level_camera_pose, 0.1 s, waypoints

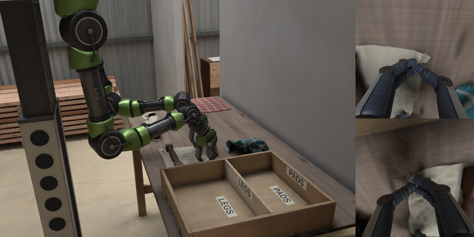R 94 665 1229, 1 100 -1, -98 1 -18, 0, tips 0 -7 145, 12 5 147, -12 6 147. L 72 665 1412, -1 100 1, 98 1 19, 0, tips 0 7 145, 12 -5 147, -12 -5 147. Base. Camera 685, -2 35 94, 100 4 0
R524666557501600499402501482000t500500500i500500500m500500500 L518666603499600501598501519000t500500500i500500500m500500500 B500500500

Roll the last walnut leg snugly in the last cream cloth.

R524666557501600499402501482012t500488500i500512500m500512500 L519666603499600500598501520012t500512500i500487500m500487500
